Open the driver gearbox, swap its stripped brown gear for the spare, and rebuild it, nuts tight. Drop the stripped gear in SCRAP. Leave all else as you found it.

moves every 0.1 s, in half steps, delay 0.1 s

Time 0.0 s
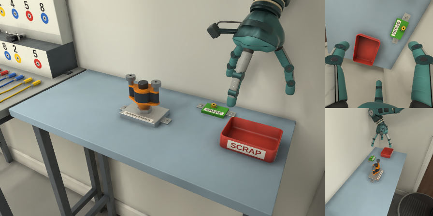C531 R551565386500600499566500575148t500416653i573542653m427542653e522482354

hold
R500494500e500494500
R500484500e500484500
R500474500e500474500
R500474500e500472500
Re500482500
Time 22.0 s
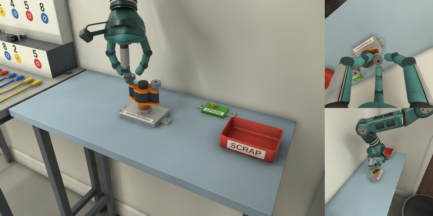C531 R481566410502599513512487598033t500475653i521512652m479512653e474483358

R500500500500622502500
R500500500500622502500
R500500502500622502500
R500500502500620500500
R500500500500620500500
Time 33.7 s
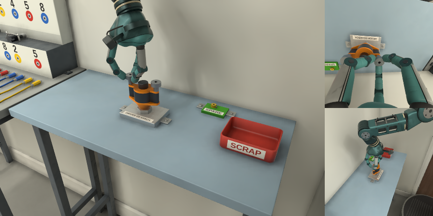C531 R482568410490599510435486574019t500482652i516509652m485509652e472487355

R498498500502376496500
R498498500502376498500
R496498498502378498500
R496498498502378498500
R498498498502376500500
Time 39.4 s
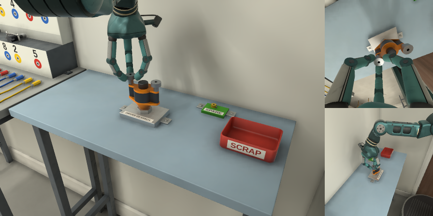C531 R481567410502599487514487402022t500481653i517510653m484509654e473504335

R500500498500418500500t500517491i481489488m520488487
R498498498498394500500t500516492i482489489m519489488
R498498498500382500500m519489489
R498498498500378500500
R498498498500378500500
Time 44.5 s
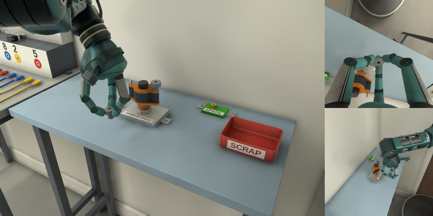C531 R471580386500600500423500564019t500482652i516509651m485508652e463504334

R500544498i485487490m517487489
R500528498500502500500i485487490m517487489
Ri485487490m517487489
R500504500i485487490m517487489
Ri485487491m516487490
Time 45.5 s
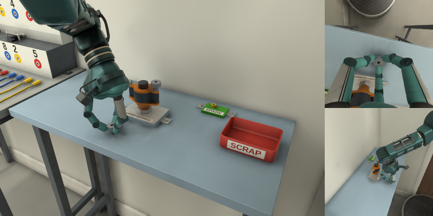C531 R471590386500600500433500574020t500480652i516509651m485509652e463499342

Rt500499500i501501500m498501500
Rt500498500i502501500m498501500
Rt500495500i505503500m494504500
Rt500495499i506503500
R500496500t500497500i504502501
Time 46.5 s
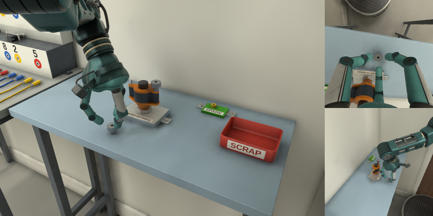C531 R471584386500600505441496581035t500474652i523513652m478513652e464503336

R500486504534592514500
R502490504526602520500
R502490502514604526500
R502490498504604528500
R500492492496602528500
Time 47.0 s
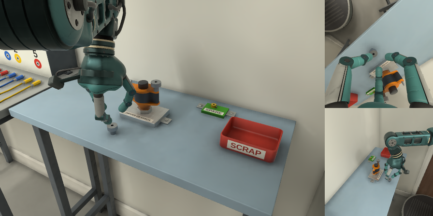C531 R471580387501596527523473594036t500474652i523513652m477513652e469509323

R500490494492602526500
R500490498490604526500
R502490500490602524500
R502490500492604522500
R500488500492604520500
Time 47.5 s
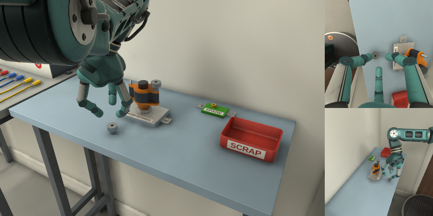C531 R471578386501598519593492536036t500474652i523513652m477513652e473511318

R500486500492604518500
R502484500492604516500
R502484500490606514500
R502478500490606512500
R506472502492604510500
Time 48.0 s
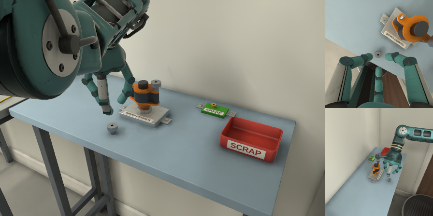C531 R472574386501600510583505445036t500474652i523513652m477513652e471514307

R514458508492602508500
R526450516492598506500
R548450532492582504500
R572462543492566502500
R588480551494548502500
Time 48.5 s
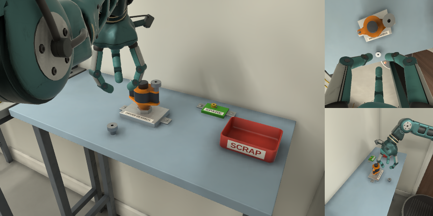C531 R480562390500600502514502401036t500474652i523513652m477513652e470514306

R588496549496530500500
R572504537500516498500
R548508524500506498500
R522506510
hold
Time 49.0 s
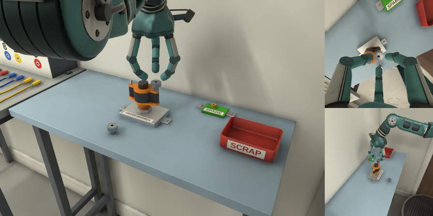C531 R498562400500600500494500400036t500474652i523513652m477513652e476510320

hold
hold
hold
R500514500498500500500t500502499i498499499m502499499
R500526500496500500500t500507498i491495497m508495497
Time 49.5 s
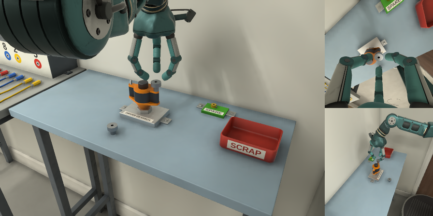C531 R498562400500600500494500400036t500474652i522513652m477513652e476510320

R500530502494500500500t500502499i497498499m502499499
R498526502494500500500t500507498i491495497m508495497
R498516502t500497501i504502502m497502502
Ri505503502
Rt500495502i506503502m495503503
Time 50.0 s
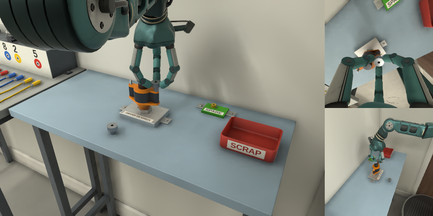C531 R498568400500600496494496400026t500478651i518511651m482511651e477509322

R500500498i503502501
Rt500502500i498499500m502499500
Rt500505500i496497500m505497500
Ri495497500
Rt500504500i496497500m505497500
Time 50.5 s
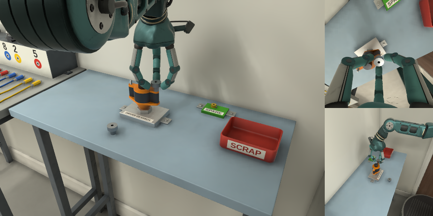C531 R498568400500600496494496400027t500478652i519511653m481511653e477509322

Rt500505500i495497500m505497500
Rt500501500i498499500m505497500
Rt500511495i486492492m514492492
Rt500522487i472484480m527484479
R500502502500498500500t500531480i463479469m536479468
R502500502500484500500t500530481i465480471m535480470
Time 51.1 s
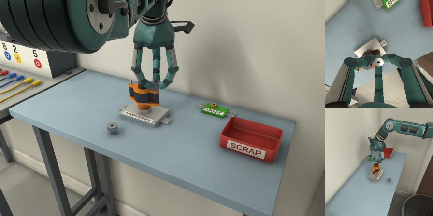C531 R497569400500600496494496400018t500482652i515509652m486508652e477509322

R502498502500466502500m534480471
R502498502500432500500t500529482
R500498502500404500500i466480472
R500498502500388500500
R500498502500386500500
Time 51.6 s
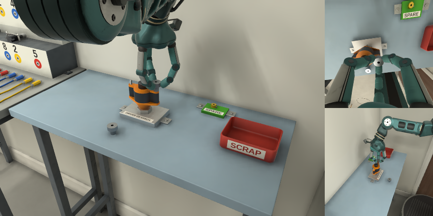C531 R498569400502600496547495412018t500482652i515509651m486508652e480508325

R500498502500384500500
R500498502500384500500
R498498502500384502500
R498498500500384500500
R498498500498384500500
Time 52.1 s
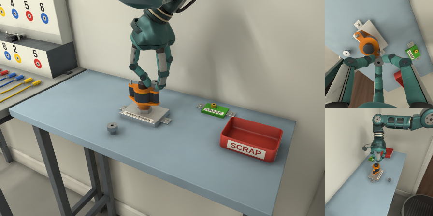C531 R498569400504600501600496496017t500482652i515509651m486508652e487499338

R498498500498384498500
R496498500498384498500
R496498498500384498500
R496498498500384500500
R498498498498384498500
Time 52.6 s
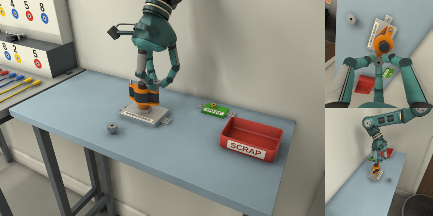C531 R498569400502600505554495584017t500482652i515509651m486508652e488486353

R498498498498384498500
R498498498500384498500
R498498496500384498500
R498498496502384496500t500529481i467479472m533480471
R498498496502384496500i467479472m534479471
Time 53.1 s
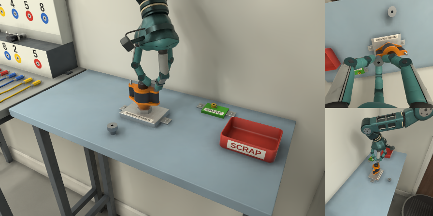C531 R498568401497600504456495590017t500482652i515508651m486508652e480487354

R498498498500384498500i467479472m534479471
R500498498500382498500i467479472m533479471
R500498498502382498500i467479472m533479471
R500498498502384498500i467479473m533479472
R500498498502384498500i467479473m533479472
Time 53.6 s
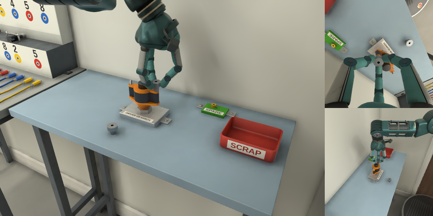C531 R497568401494600500400494507017t500482651i515508651m486508652e474501339

R500498498504384498500i467479473m533479472
R502498498504386498500i467479473m533479472
R502498500502394500500i467479473m533479471
R502498500502410500500i468479473m533479471
R502498500504446500500i468479473m533479471
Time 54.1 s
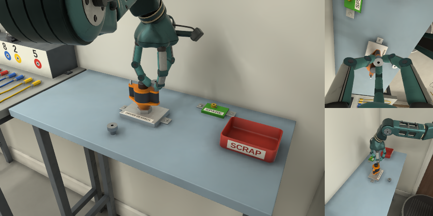C531 R497568400497600495440494420017t500482651i515508651m486508652e474508325

R502496502504478498500i468479473m533479471
Ri468479473m533479471
R502498502500500500500i468479473m533479471
Ri468479473m533479471
Ri468479473m533479471
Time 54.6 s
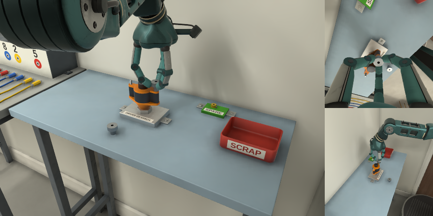C531 R497568400498600496454496411017t500482651i515508651m486508652e475509323

Rt500523487i474483481m526483480
R502498502500502500500t500508497i490494495m510493495
R502496500500508500500t500499500i501500500m499500500
R502496500500524500500t500499500
R502494500500544500500t500499499i501501499m499500499
R500492500500576500500t500498499i501501499m499500499
R498492500498602500500t500496500i503502500m499501499
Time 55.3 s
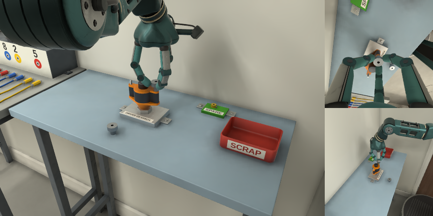C531 R498568400497600497440496420023t500479652i516509652m483510653e474509324

R500494500498618500500t500497500
R500498500500622500500m498501499
R500500502500622500500i502501500m497502500
R500500502498620500500t500500501i502501501
R500498500498620500500
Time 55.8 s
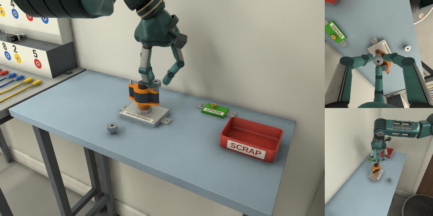C531 R498567400495600501401495510029t500476652i519511652m481511651e474503336

R500498500498622500500t500500501i502501501
R500500500500622500500m499501501
R500498500500622500500
R502500498498622502500t500499500
R502498500500620502500
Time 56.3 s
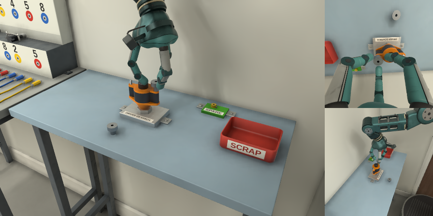C531 R497567400499600505463495593033t500476653i521512653m478512652e479490352

R502498500500620500500
R500500500500620500500
R500500500500622502500
R500500500500622502500
R502500500500622502500
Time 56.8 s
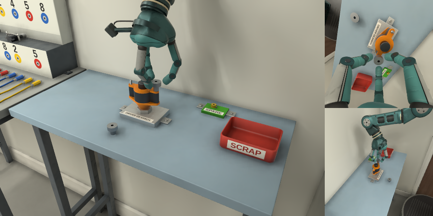C531 R498566400503600504565495576034t500475653i522512653m478513653e487487352

R502500500500620502500
R500500498500620502500
R500500498500622500500
R500502498500622500500
R500502498500620500500
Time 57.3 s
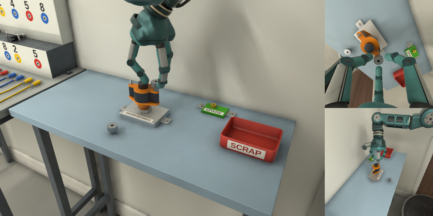C531 R498566400505600499597495477034t500475653i522512653m478513653e487500337

R500502498500620500500
R500502500500618500500
R498506500502606500500
R498508500502590500500
R498508500502564500500
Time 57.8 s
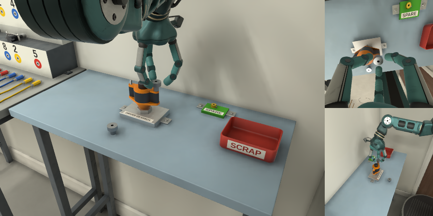C531 R498567400501600495527495404034t500475653i522512653m478513653e479508324

R500504502500540500500
R500502500500520500500
R500500500
hold
hold
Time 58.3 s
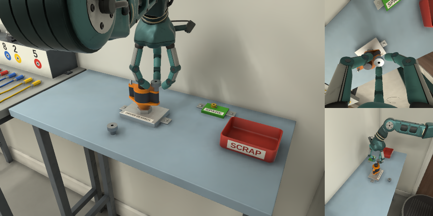C531 R498568400500600496493496400034t500475653i522512653m478513653e477509322

Rt500506500i495497500m505497500
R500500498498498500500
Rt500506500i495497500m505497500
R500500500500498500500i495497500m505497500
R500502500500494500500t500500499i495497500m505497500
R500502498500488500500t500504498i496498498m504498498
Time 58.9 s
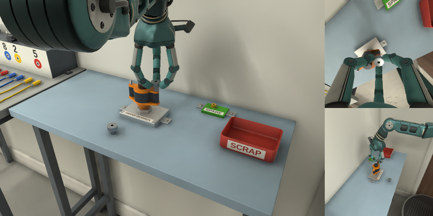C531 R498568400500600495495495400023t500480653i517510653m483510653e477509322

R500500500500472500500t500510495i489493493m511493493
R500500500500450500500t500517493i482489488m518489488
R500500500500418500500t500518492i480488487m520488487
R500500500500394500500
R500498498500382500500
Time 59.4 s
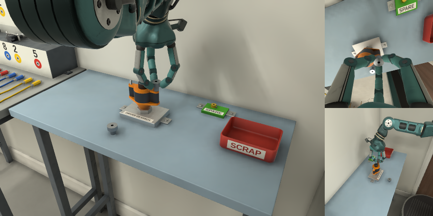C531 R497568400502600495531495405019t500482652i515509652m485509652e479508324

R500498500500378502500
R500498500500376502500
R500498500500378500500
R500498500500380500500
R500498500500378500500
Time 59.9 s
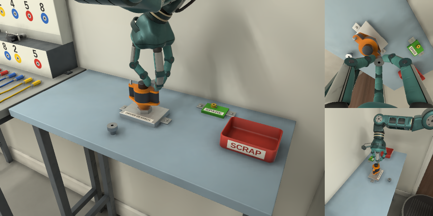C531 R498568400505600500599495484019t500482652i516509652m485509652e487500338

R500498500500378500500
R498498500500378500500
R498498500500378500500
R498498500500378500500
R498498500500378498500
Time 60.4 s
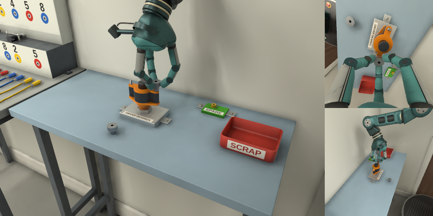C531 R498568400502600504559495580019t500482652i516509652m485509652e488485354

R496498500500376498500
R496498498500376500500
R496498498502378500500
R496500498502378500500
R496500498502378498500
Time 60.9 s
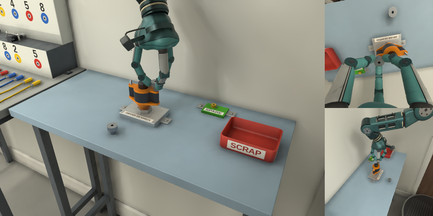C531 R498568400497600504456495589019t500482652i515509652m485509652e479489352

R496498498502378498500
R496498498502378500500t500515493i479488487
R498500498502376500500
R498500496504376500500
R498498496504376500500
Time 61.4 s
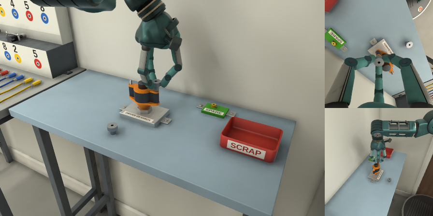C531 R498568401495600499400495501019t500482652i515509652m485509652e474503336

R498498496502380500500
R500498498502390500500
R500498498504406502500
R500498498504442502500
hold
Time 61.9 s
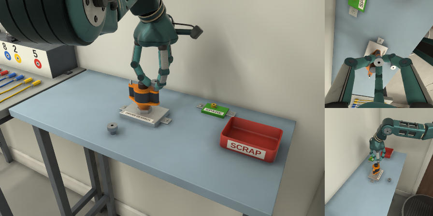C531 R498568400498600495446494416019t500482652i515509652m485509652e475509324

Rm520490489
hold
Rt500512495i484490491m515492492
R500498498502502502500t500504498i494497497m505497497
R500498498502508502500t500499500i501500500m499500500
R500496498502524502500t500499500i501501500
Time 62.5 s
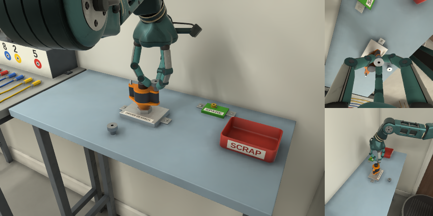C531 R498568400498600496453495412020t500481653i516509652m484509652e475509323

R500496498500544500500t500499500i501501500m499501500
R500494498500576500500t500499500i502501500m499501500
R498492498500602500500t500496499i505503500m496502499
R498494500500616500500t500496499m496502500
R498498502500622500500
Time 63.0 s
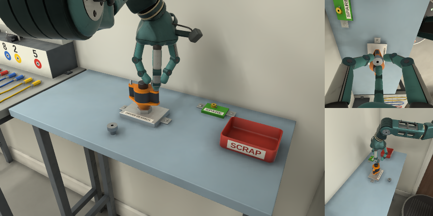C531 R498567400496600498410495456029t500477652i519511653m481511652e474508327

R500498504500622500500t500499500
R502498502498622500500
R500500500498620500500
R500500500498622500500
R500498500500620500500
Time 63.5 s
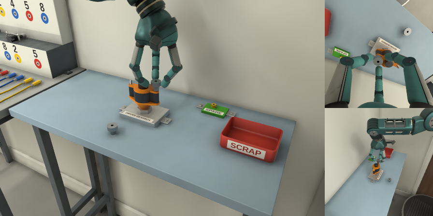C531 R497567400496600503420495559033t500475652i522513653m479512653e475498343

R500498500500622500500
R502500500498620500500
R502498500498620502500
R502498500500622502500
R502500500500622500500
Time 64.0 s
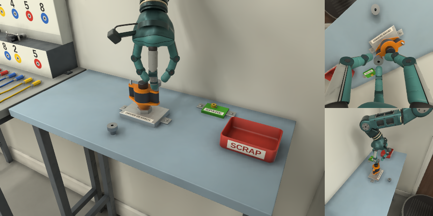C531 R497566400500600504516496599033t500475652i522513653m479512653e483485355

R500500500500622500500
R500500500500620500500
R500500498500620502500
R500500498500622502500
R500500498500622502500
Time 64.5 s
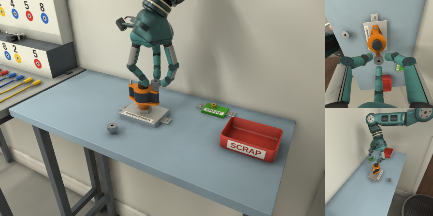C531 R498566400504600501595495531033t500475652i522513653m479512653e488492347

R500500500500620500500
R500500500500620500500
R500502498500622500500
R500502498500622500500
R500502498500618500500
